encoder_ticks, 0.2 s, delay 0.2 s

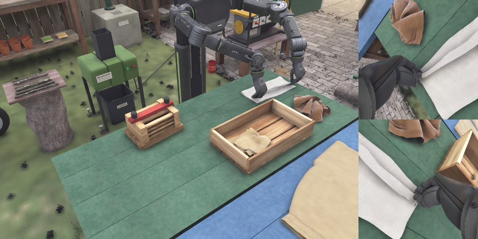R joints 91 21 -113 67 89 -61 52, 603 -117 29, -42 2 -91, 91 -6 -42, 0, tips 16 43 101, 19 52 106, 4 41 102, -11 41 102, -23 42 92. L joints 87 17 -109 53 94 -62 29, 633 120 32, -42 5 -91, -90 13 42, 0, tips 17 -50 98, 19 -54 107, 4 -34 100, -11 -38 102, -23 -41 92. Torso joints 679. Base. Camera 1434 -1149 858, -67 44 -60, 59 81 -6
3081,2290,758,2812,3065,1353,2638,0,16,43,101,19,52,106,4,41,102,-11,41,102,-23,42,92,3041,2240,811,2651,3114,1344,2384,0,17,-50,98,19,-54,107,4,-34,100,-11,-38,102,-23,-41,92,679,0,0,2048

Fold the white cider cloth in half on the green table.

3066,2282,761,2787,3069,1357,2623,0,22,80,64,16,17,86,4,32,96,-11,41,102,-23,42,92,3024,2221,816,2610,3118,1343,2362,0,22,-80,68,15,-14,85,5,-31,97,-10,-38,102,-23,-40,92,679,0,0,2048
